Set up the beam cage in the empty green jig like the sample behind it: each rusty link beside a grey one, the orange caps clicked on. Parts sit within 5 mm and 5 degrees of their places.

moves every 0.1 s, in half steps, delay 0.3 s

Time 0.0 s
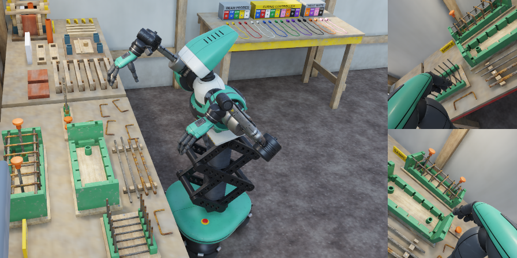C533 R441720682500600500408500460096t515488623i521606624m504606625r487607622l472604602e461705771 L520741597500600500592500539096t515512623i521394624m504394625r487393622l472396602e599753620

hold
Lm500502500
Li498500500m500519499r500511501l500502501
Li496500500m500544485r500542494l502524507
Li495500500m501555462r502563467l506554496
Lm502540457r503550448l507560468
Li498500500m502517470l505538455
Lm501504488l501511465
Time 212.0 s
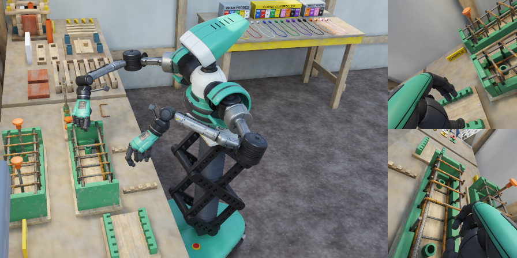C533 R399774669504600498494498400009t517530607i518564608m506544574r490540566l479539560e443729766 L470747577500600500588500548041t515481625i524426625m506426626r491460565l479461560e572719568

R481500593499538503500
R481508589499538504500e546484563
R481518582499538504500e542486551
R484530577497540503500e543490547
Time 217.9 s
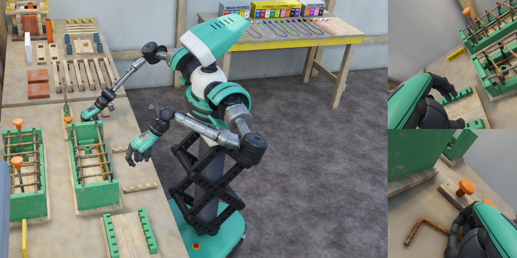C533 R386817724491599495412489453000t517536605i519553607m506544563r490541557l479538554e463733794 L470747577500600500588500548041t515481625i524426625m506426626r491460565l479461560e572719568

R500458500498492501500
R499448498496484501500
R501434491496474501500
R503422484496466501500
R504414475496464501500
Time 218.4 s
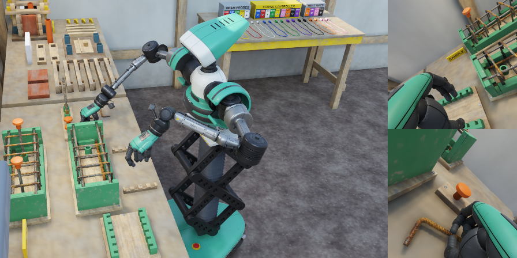C533 R386813724491599494414489451000t517536605i519553608m506544563r490541557l479538554e464731795 L470747577500600500588500548041t515481625i524426625m506426626r491460565l479461560e572719568

R505412471496462501500
R506414468496462501500
R506416466496462501500
R506424462496462501500
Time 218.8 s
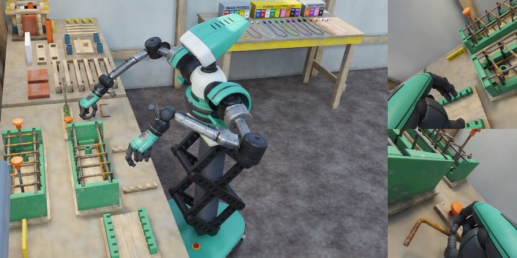C533 R387797721491599490426487434000t517536605i519553608m506544563r490541557l479538554e466726798 L470747577500600500588500548041t515481625i524426625m506426626r491460565l479461560e572719568

R508436455496462501500
R509450446496464501500e471496476
R511464439496464499500
R512480429496462499500
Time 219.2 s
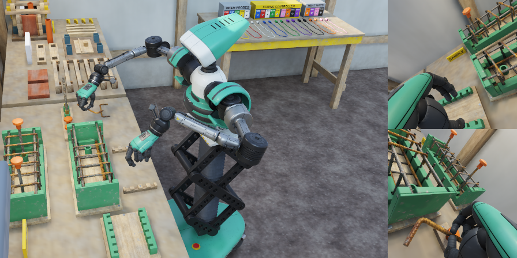C533 R388780714493599485447484417000t517536605i519553608m506544563r490541557l479538554e465725797 L470747577500600500588500548041t515481625i524426625m506426626r491460565l479461560e572719568

R516496421496462501500
R516504415494464502500
R517508412494464502500
R517508412496464501500e457516434
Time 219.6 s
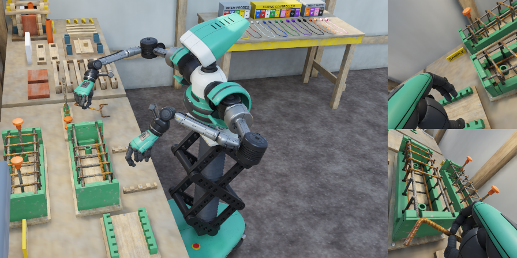C533 R391772701498598481472481406000t517536605i519553608m506544563r490541557l479538554e458725790 L470747577500600500588500548041t515481625i524426625m506426626r491460565l479461560e572719568

R517508412496464501500e459514429
R516508415496466501500e462514424
R515510419496468501500e468516424
R513506430497472503500e475512430
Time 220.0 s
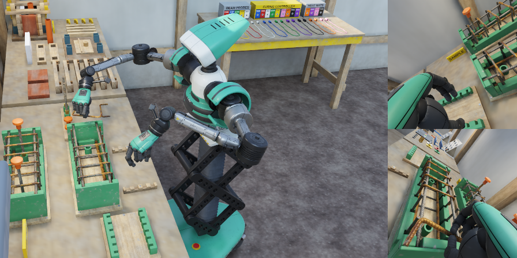C533 R395774683502597478498478403000t517536605i519553608m506544563r490541557l479538554e448729778 L470747577500600500588500548041t515481625i524426625m506426626r491460565l479461560e572719568

R511504444497476503500e482510441
R508502461496484501500e487506456
R506502475498490501500
R504500488500494500500
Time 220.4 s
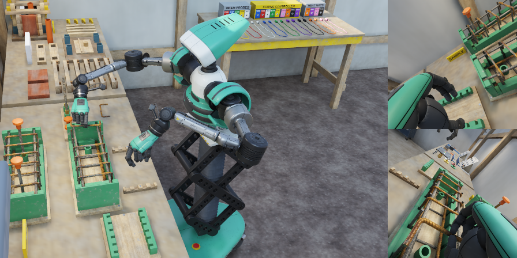C533 R398775664507597476524475406000t517536605i519553608m506544563r490541557l479538554e441732759 L470747577500600500588500548041t515481625i524426625m506426626r491460565l479461560e572719568

hold
hold
R503514501500504500500
R505528503501508497500
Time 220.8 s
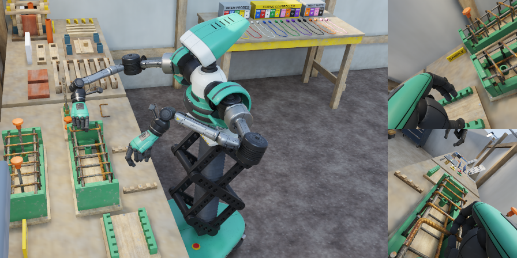C533 R400776659508597476530474408000t517536605i519553608m506544563r490541557l479538554e440733755 L470747577500600500588500548041t515481625i524426625m506426626r491460565l479461560e572719568

R505530503501508497500
R503524503
R503522501500502500500
R500516500
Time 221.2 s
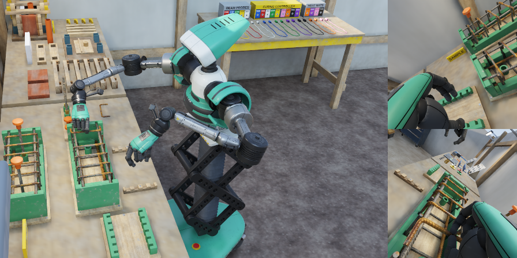C533 R400779659509597476528474407000t517536605i519553608m506544563r490541557l479538554e440734755 L470747577500600500588500548041t515481625i524426625m506426626r491460565l479461560e572719568

R500508500
hold
hold
hold
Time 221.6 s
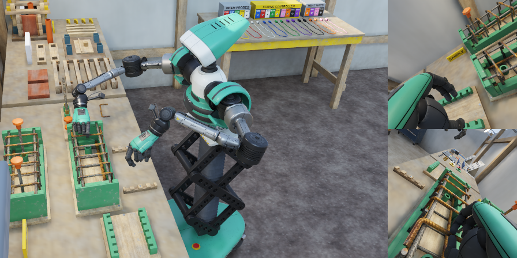C533 R401783660509597476526474407000t517536605i519553608m506544563r490541557l479538554e441736756 L470747577500600500588500548041t515481625i524426625m506426626r491460565l479461560e572719568

Rt500503499i500496498
Rt501500500i500499500
Rt500499500i500501500
Rt500498500i500502500
Rt500497500i500503500
